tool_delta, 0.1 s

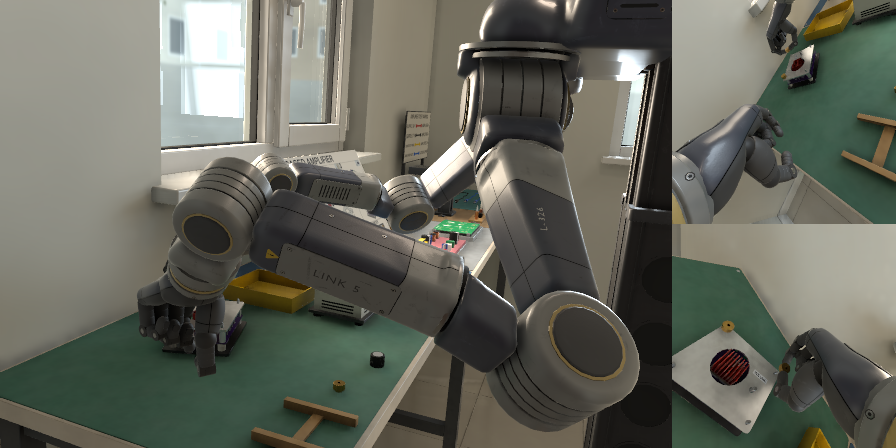R -227 322 922, -9 100 1, -99 -9 -13, 4, tips 17 33 106, 19 59 108, 6 45 62, -10 43 56, -22 42 51. L -143 290 580, -4 100 5, 52 6 -85, 14, tips 17 -27 106, 17 -68 108, 6 -44 74, -10 -40 66, -21 -39 60. Base. Camera 386, 1 21 98, 100 -5 0

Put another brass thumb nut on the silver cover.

R499500510500499500496t501505498i501494497m500500500r500500500l501499501 L500500500500500500501t499501500i500499499m500500500l500500500 B500500500
